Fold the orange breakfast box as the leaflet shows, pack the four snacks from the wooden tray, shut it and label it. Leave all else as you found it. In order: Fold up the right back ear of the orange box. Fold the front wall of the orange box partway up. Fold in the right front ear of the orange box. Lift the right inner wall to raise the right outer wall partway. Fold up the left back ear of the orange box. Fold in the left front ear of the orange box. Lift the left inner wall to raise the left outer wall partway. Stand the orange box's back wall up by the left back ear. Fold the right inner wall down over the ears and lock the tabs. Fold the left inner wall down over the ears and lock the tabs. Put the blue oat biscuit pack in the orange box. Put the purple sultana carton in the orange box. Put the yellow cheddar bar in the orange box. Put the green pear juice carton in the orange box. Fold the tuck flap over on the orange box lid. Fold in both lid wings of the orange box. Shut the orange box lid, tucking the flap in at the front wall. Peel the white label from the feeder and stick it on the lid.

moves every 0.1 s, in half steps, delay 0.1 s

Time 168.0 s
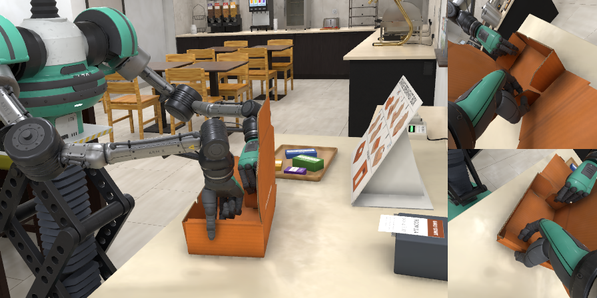C516 R488610476490596476521526594028t516528624i524570625m507573625r490541561l478540555e409558465 L512613530516598484536509593000t521463606i519449607m507455562r490457556l478458550e465570624

R497504491
Rt501515496i499490498m499488496r500501499
R500504490t501516495m499487496l500501499
Rt502517494i499489497m500486495
R499504492
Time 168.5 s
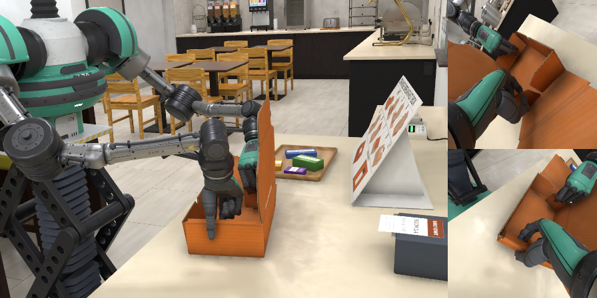C516 R488610475490597476521526594027t515530623i524570625m506573625r490542560l479541554e409558465 L512613530516597484536509593000t521463606i519449607m507455562r490457556l478458550e465570624

Rt502518494i498487497m499485495r500500499
Lt503481488
Rt502520493i498487496m499485495l500500499
Rt503521492i499486496m500484494r499500499
hold
Rt503523492i499485496m500483494r500501499
Rt503524491r500501499
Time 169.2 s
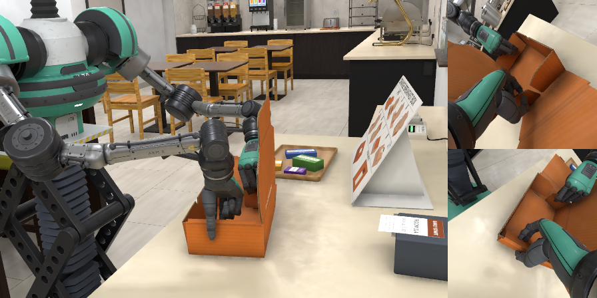C516 R488610475490597476521525594025t515530623i524569625m507572625r490542557l478541552e409558465 L512613530515598484536509593000t521463606i519449607m507455562r490457556l478458550e465570624

hold
Rt503526490i498484495m499482494r500500499l500501499
Rt503527489
hold
Rt503528488i498483495m499481493r500501499
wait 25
R502500498500500500500
hold
hold
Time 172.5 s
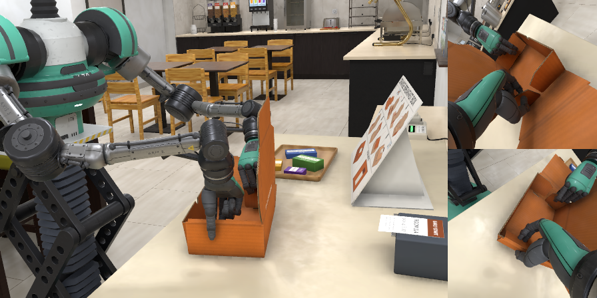C516 R488610475490597477521525595024t515530623i524568625m507571625r490543556l478542552e409558465 L512613530516598484536509593000t521463606i519449607m507455562r490457556l478458550e465570624

R500502498t504528488m498482493l500500499
R502500500500500500500
hold
hold
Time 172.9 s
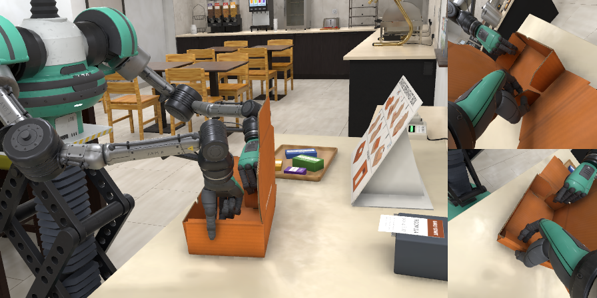C516 R488610475491597478521524595024t515530623i523567625m506570624r490543556l478542551e409558465 L512613530516598484536509593000t521463606i519449607m507455562r490457556l478458550e465570624

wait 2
R500502498t504527489i498486495m499485494
R499506494495500503500t504525490i499487496m499486495
Rt504524491i499488496
R499504494498502502500t504523491
R499500492502502500500m500487495
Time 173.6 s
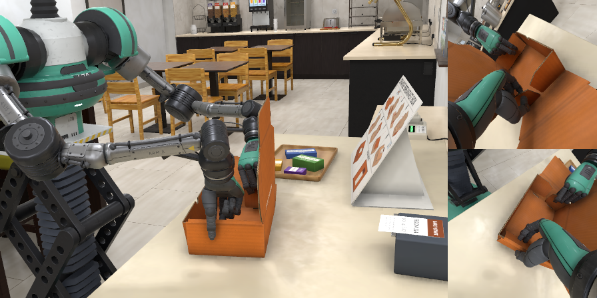C516 R488610475490597478520524595024t515530623i524567624m506570624r490543556l478542551e409558465 L512613530515597484536510593000t521463606i519449607m507455562r490457556l478458550e465570624

R499496492506502499500t504522492i499489497
R499492492512502498500
R499490492519502495500t504526490i498483495m499482494
R498492489529502495500
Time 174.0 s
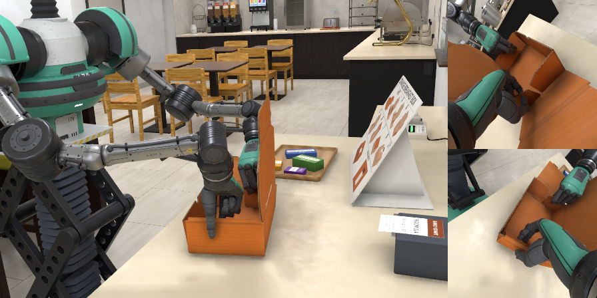C516 R488609475492599487522515597021t516533623i524567624m506569624r490543556l478542551e408558465 L512613530515598484536509593000t521463606i519449607m507455562r490457556l478458550e465570624

R498498489540502493500
R498502489546502490500t503522492i498485496
R498504489546504490500t503519493i498487496m500487495
R499502492536502492500t503517494i498489496m500490496
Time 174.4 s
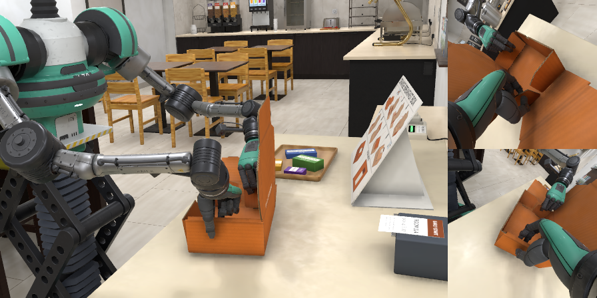C516 R487608474499599516523485596016t515534623i524565625m505565624r490543556l478542551e407560465 L512613530515598484536509593000t521463606i519449607m507455562r490457556l478458550e465570624

R501502496519502495500t502514496i498490497m500492497
R502500500506500499500t502511497i499491498m500493498
Rt502510497i499492498m500494498
Rt502510497i499493498
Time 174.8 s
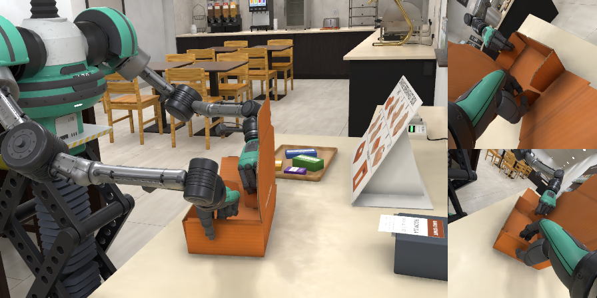C516 R487609474501597524523476594017t515533623i524564625m505565624r490543556l478542551e408559466 L512613530516598484536509593000t521463606i519449607m507455562r490457556l478458550e465570624

Rt502512496i499492497
Rt503524491i498487495m500489495l501500501
R502502500498500500500t504529488i498484494m500486494
R502502500496500501500t504531486i498482493m500484493
R502502502496500501500
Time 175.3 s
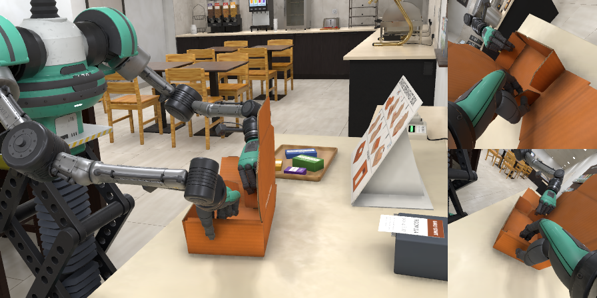C516 R487609474501597523523477595015t515535623i523564624m506564624r490543556l478542551e408559466 L512613530516598484536509593000t521463606i519449607m507455562r490457556l478458550e465570624

R502500502496500501500
R502502502496500501500l500500499
hold
R502502500498500502500
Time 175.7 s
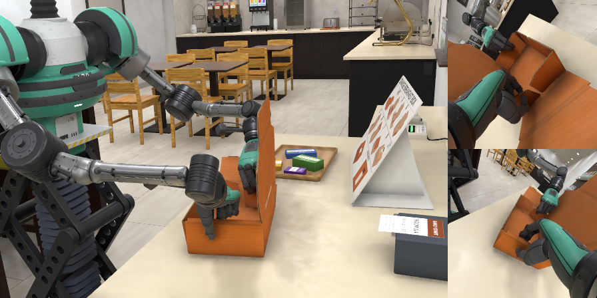C516 R487609474500598520523481595014t516534623i524563624m507564624r490543556l478542551e408560466 L512613530516598484536509593000t521463606i519449607m507455562r490457556l478458550e465570624

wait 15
Lt502481488
hold
hold
hold
hold
hold
hold
hold
hold
Rt503523491i497487496m499489496r500500499
R502498500502500498500t501515495i498491498m499493498
Rt501509497i499494498m499496499
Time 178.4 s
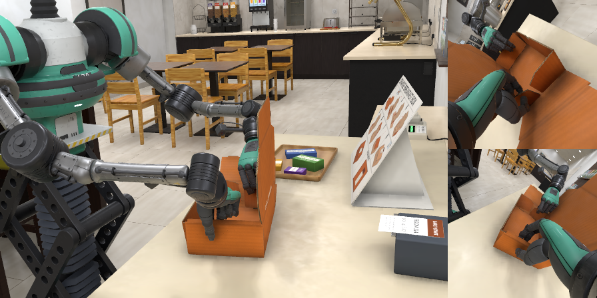C516 R487609474499598519523481595014t516534623i524563625m506564624r490543556l478542550e408559465 L512613530516598484536509593000t521463606i519449607m507455562r490457556l478458550e465570624

R502498500t501506498i500495498m500497499
R502498500502500500500t500504499i500497499m500499500
Rt500503500i499498500
Rt500502500i499499500m500500499r500500501l501500501
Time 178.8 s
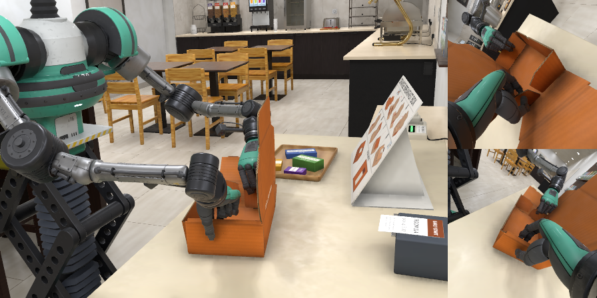C516 R487608474500598521523480595017t516532624i524564625m506565625r490543555l478542550e408559465 L512613530515598484536509593000t521463606i519449607m507455562r490457556l478458550e465570624

Rt500502500m500501500r500499502l501499502
Rt500501499r500499503l501499503
Ri500499499r500499503l500499503
Ri500499500r500499503l500499503
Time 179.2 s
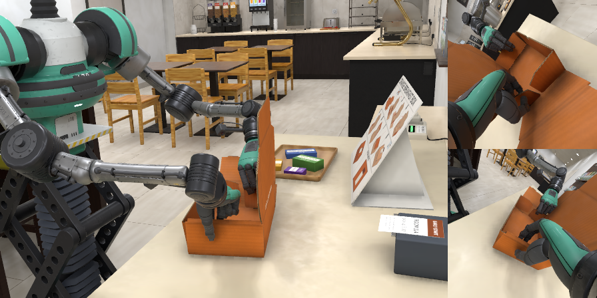C516 R487608474500598521523479595020t515531624i523565625m506566625r490542558l479541553e408559466 L512613530516598484536509593000t521463606i519449607m507455562r490457556l478458550e465570624

Rt500501500
Rr500499502
Rl501500501
Rt500505499i500497499m500498499
Rt500508498i499495499m500496499r500501498l500501499
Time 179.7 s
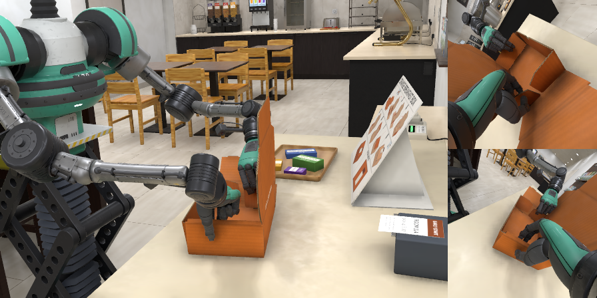C516 R487608474500598521523479595020t515531624i524565625m506566625r490541562l479540556e408559466 L512613530516598484536509593000t521463606i519449607m507455562r490457556l478458550e465570624

Rr500500497l500500498
Rt500508498i499495499m500496499r500500497l500500498
Ri500495498r499501497l500501498
Rl500501498
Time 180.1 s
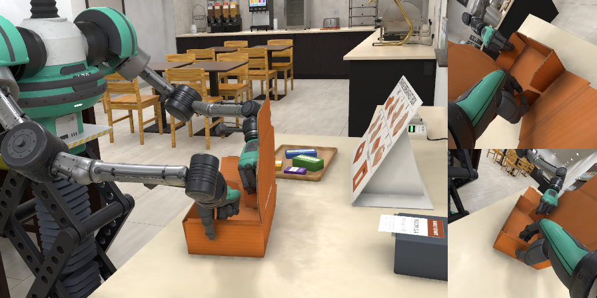C516 R487608474500598521523479595017t515533624i523564625m506565625r490541559l479540554e408559465 L512613530516598484536509593000t521463606i519449607m507455562r490457556l478458550e465570624

Rl500501498
Ri499495499r500501498
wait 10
R502504500
R500510500
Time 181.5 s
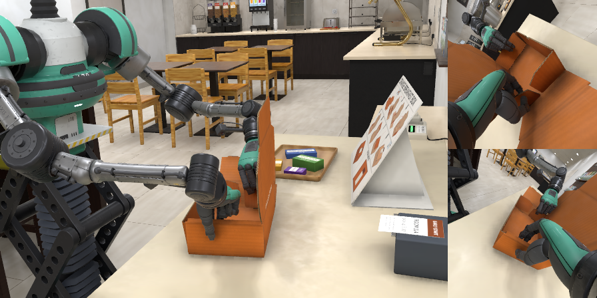C516 R487608474500598521523479595016t515533624i523563625m506564625r490543556l478541551e408559466 L512613530516598484536509593000t521463606i519449607m507455562r490457556l478458550e465570624

R500514500
R500516502
R502518502
R502518502
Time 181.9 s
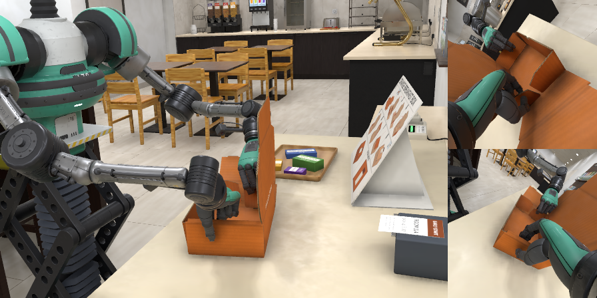C516 R487609474500598521523479595015t515533623i523563625m506564624r490543556l478541551e408560466 L512613530516598484536509593000t521463606i519449607m507455562r490457556l478458550e465570624

R500516502
R500516502
R500518502
R500518502
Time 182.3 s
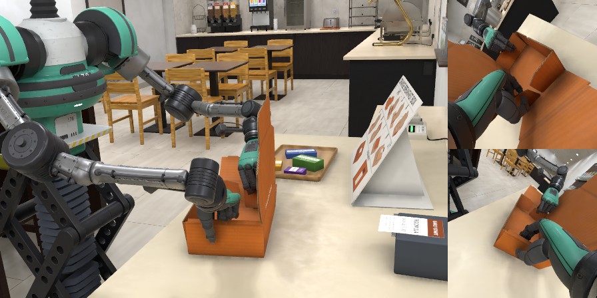C516 R487610474501598521523479595015t515533624i523563625m506564624r490543555l478541551e408560466 L512613530516597484536509593000t521463606i519449607m507455562r490457556l478458550e465570624

R500520502
hold
R500520502
Rt501508498i500496499m500497499
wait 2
R500524502
R500528502
R500530502
R500532502
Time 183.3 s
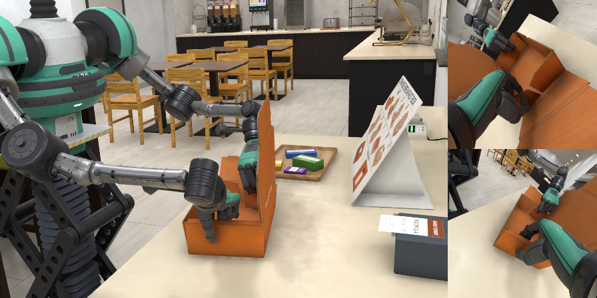C516 R487611474502598521522479595015t516533624i524563625m506563624r490543555l478542551e408560466 L512613530516597484536509593000t521463606i519449607m507455562r490457556l478458550e465570624

R498532502
R498534502
hold
hold
R498534502
hold
hold
R498536502
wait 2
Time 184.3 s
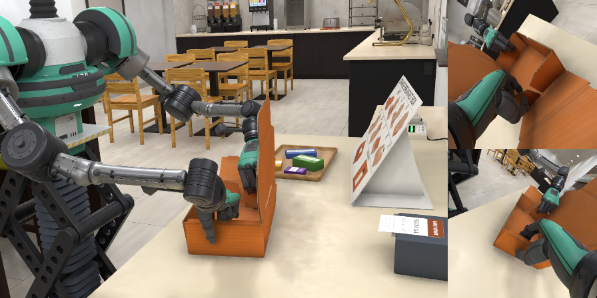C516 R488611474503598520522480595015t516533624i524563625m506563624r490543554l478541551e408560466 L512613530516597484536509593000t521463606i519449607m507455562r490457556l478458550e465570624

R498530502
R498524502501502508500
R500518502499502508500 L501512504
R500512502
R500506502499500506500
R499500504499500504500 L501510504
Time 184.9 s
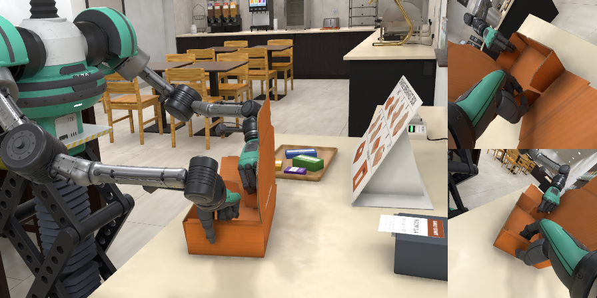C516 R488611474502598519523481595015t516533624i524563625m506563624r490543555l478541551e408560466 L512613530516597484536509593000t521463606i519449607m507455562r490457556l478458550e465570624

R495496505498504502500 L501510504500504502500
R488492508498508502500 L501510504500506500500
R482492511500510502500 L501510504500510500500
R475496514500512502500 L500510502500514500500
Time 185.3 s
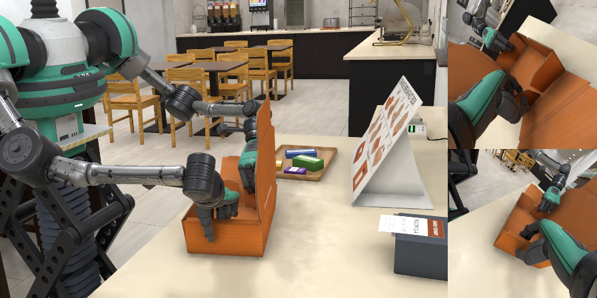C516 R486609475501598517526483595016t515533624i524563625m506564624r490543555l478541551e403563464 L512613530515597484538509592000t521463606i519449607m507455562r490457556l478458550e466570624

R469500515500516500500 L500510502502516502500
R469498515500516500500 L500510500502516500500
R469498517500516500500 L500510502500516500500
R471498517500516500500 L500510502500516500500
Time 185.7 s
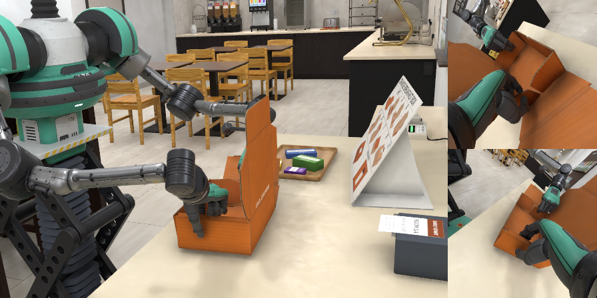C516 R480609478503599517536483592015t515533624i524563625m506564624r490543555l478541551e392568462 L512613530513598482548509587000t521463606i519450607m507455562r490457556l478458550e467569622

R473500516500516500500 L502510502500516502500
R479500515502512500500 L502510502502514502500
R488502508
R496502501502502502500
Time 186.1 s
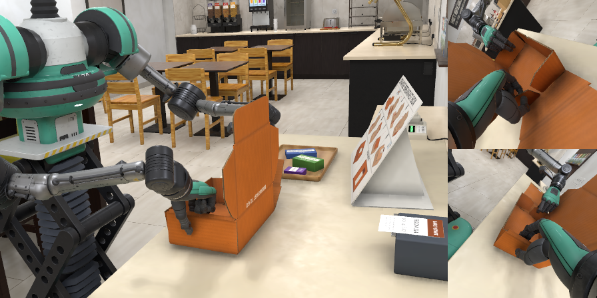C516 R475609482505599516544483588015t515533624i524563625m506564625r490543555l478541551e384571462 L512613530511598481556510582000t521463606i519449607m507455562r490457556l478458550e469568619

L502510502500500500500
hold
R500500498500500500500
Lt501481488
R500500498
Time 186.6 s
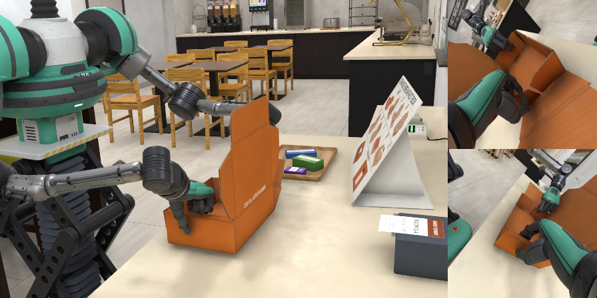C516 R475609482504599516545484588015t515534624i524563625m506564625r490543556l478541551e384571462 L512613530511598481556510582000t521463606i519449607m507455562r490457556l478458550e469568619

Rt500493501i500502500m500502500
Rt500491501i500505501m501502499
Rt500491501i500505501m501502499
Rt499491501i500505501m501502500 L502510502
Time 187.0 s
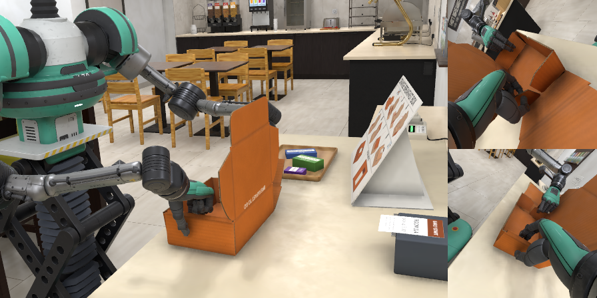C516 R475609482504599516545484588027t515526625i524568626m507568624r490543556l478541551e384571462 L512613530511598481556510582000t521463606i519449607m507455562r490457556l478458550e469568619

Rt498491500i501505500m501502499
R502500500t498491500i501505500m500502499
Rt498492500i501505501m499502500
Rt499492500i501505501m499503500
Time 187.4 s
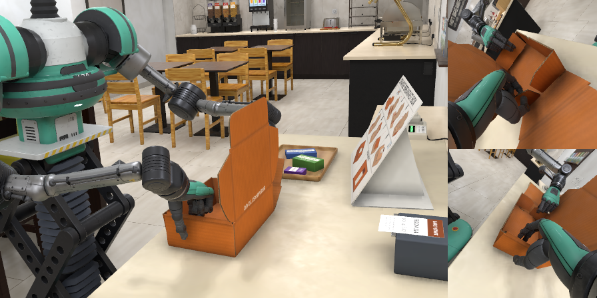C516 R475609482504599516545483588043t513515625i525575627m507572624r490543556l478541551e384571461 L512613530511598481556509582000t521463606i519449607m507455562r490457556l478458550e469568619

Rt499494499i501505500m499503500
Ri501505500m499503500
Ri501505500m500503500
Ri501505500m501504500
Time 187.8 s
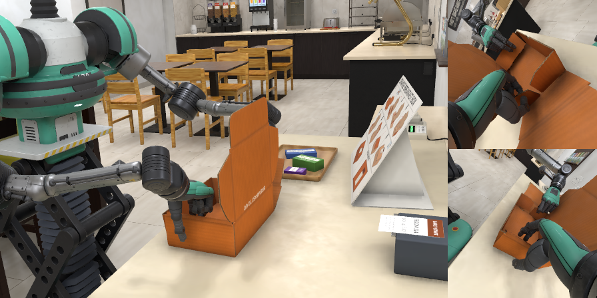C516 R475609482504599516545483588054t512509624i526581627m506576624r490543556l478541551e384571461 L512613530511598481556509582000t521463606i519449607m507455562r490457556l478458550e469568619

Ri501505500m502504501
Ri501505500m502504501
Ri501505500
Ri501505499m500499500
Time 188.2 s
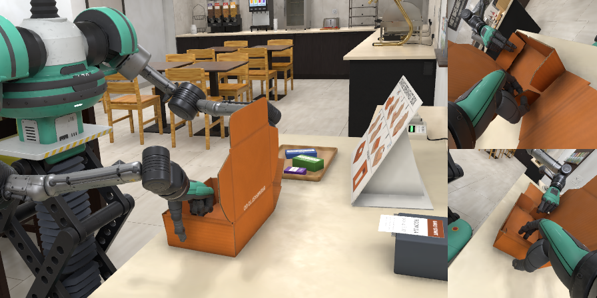C516 R475609482504599516545483588060t512509624i528588627m509581625r490543556l478541551e384571461 L512613530511598481556509582000t521463606i519449607m507455562r490457556l478458550e469568619

Ri500505500m499496500
Ri500505499m498495499
R500500500i501510498m497493499
R498500502500498500500i502510498m498492498
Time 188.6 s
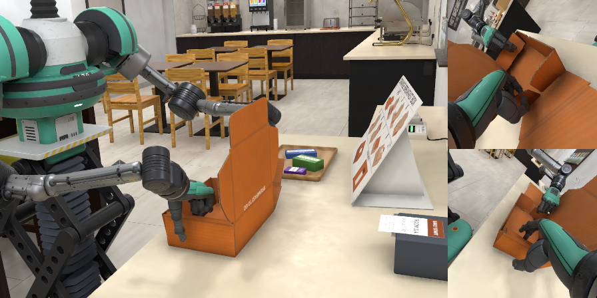C516 R475609482504599516545483588063t512509624i528596626m507578625r490543556l478541551e384571462 L512613530511598481556509582000t521463606i519449607m507455562r490457556l478458550e469568619

R494500501i502510497m499492498
R491502503500498500500i502510497m501495498
R491502503500498500500i501510496m502498499
R491504503500496500500i501510496m503501500
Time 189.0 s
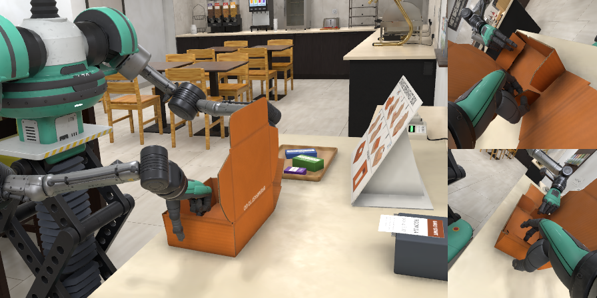C516 R474609482505599517543483588068t512509624i531610622m507575623r490543556l478541551e382571461 L512613530511598481556509582000t521463606i519449607m507455562r490457556l478458550e469568619

R491502503i501508496m504504501
R491502505500496502500i501508496m503506502
R491500505i501506496m501505502
R493500505500496500500i501506496m497503501
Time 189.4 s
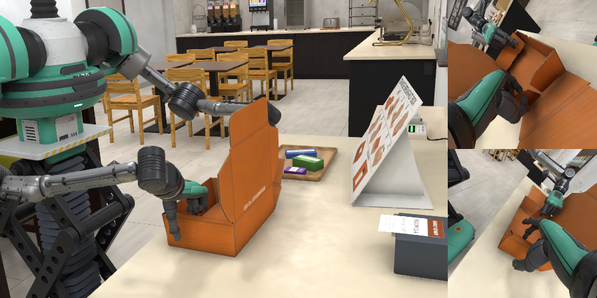C516 R472609483504599517541483590077t512509624i532620617m510581625r490543556l478541551e381571461 L512613530511598481556509582000t521463606i519449607m507455562r490457556l478458550e469568619

R493500505i501506496m496498500
R493502505500496500500i501508495m496494499
R491502503i501507495m497490498
R491502503500496502500m499490498
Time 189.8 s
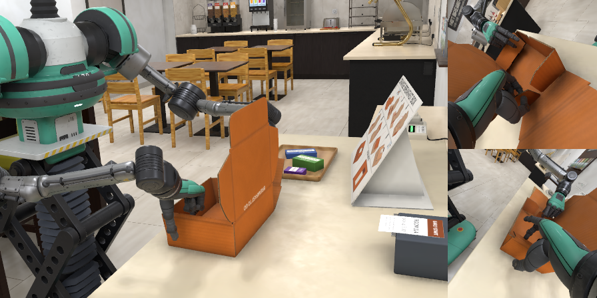C516 R470609484504599517539483590080t512509624i533629611m505579625r490543556l478541551e380571461 L512613530511598481556509582000t521463606i519449607m507455562r490457556l478458550e469568619

R491500503i501503497m501491498
R493502503500498500500i501504496m503493498
R494502501500498500500i501505495m503495498
Ri501505495m503498499
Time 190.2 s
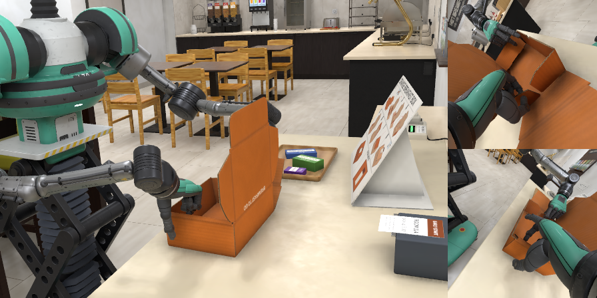C516 R468609485504598517538483591081t512509624i534634606m507576624r490543556l478541551e379572461 L512613530511598481556510582000t521463606i519449607m507455562r490457556l478458550e469568619

Rm503500500
Rm502502501
Rm500503501
R502502500m497503502
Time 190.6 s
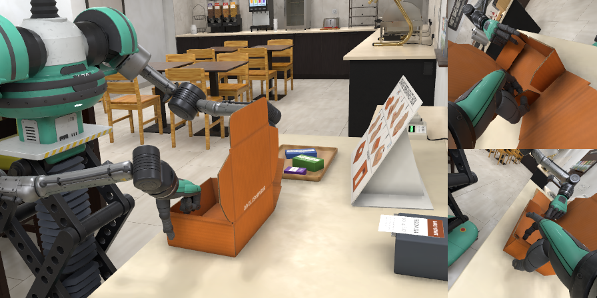C516 R468609485503599517538483591084t512509624i535637603m510579624r490543556l478541551e379571461 L512613530511598481556509582000t521463606i519449607m507455562r490457556l478458550e469568619

R502502502502496500500
R500500502504490499500m496500501
R500498502507484497500m497497499
R498498502507482497500m499495498
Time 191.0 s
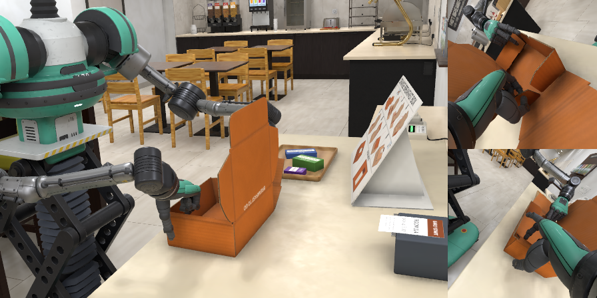C516 R468609485503598519532481593084t512509624i535637603m505580626r490543556l478541551e380571461 L512613530511598481556509582000t521463606i519449607m507455562r490457556l478458550e469568619

R497500504506482499500m501494498
R497500504504482501500m503494498
R497500504502482500500
R497500504498484500500m503498499
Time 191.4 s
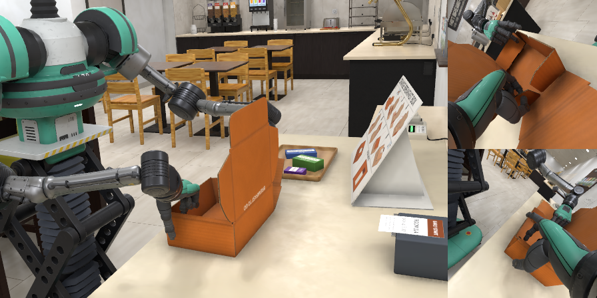C516 R467608486501597523520477595082t512509624i535637603m507575623r490543556l478541551e384571462 L512613530511598481556509582000t521463606i519449607m507455562r490457556l478458550e469568619

R499502504496488501500m503502501
R499502504493490503500m502505502
R499502504491494503500m500506502
R502502502492496501500m497506502
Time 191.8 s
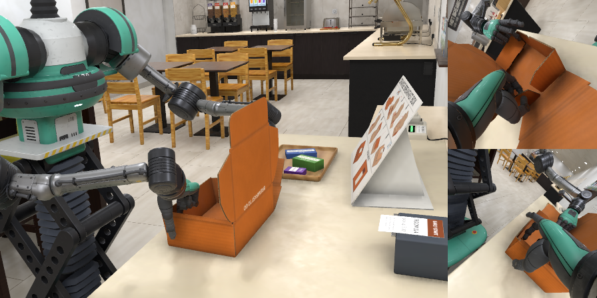C516 R466609487499598519513481597084t512509624i535637603m510580625r490543556l478541551e386570462 L512613530511598481556509582000t521463606i519449607m507455562r490457556l478458550e469568619

R502500502494498501500m497502501
R502500500m496498500
Rm497494498
Rm499492498
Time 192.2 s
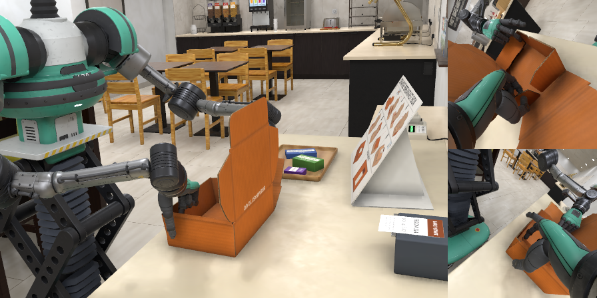C516 R466609487498599516512484598085t512509624i535637603m505581625r490543556l478541551e386570461 L512613530511598481556509582000t521463606i519449607m507455562r490457556l478458550e469568619

Rm501491498
Rm503491498
hold
Rm503496498
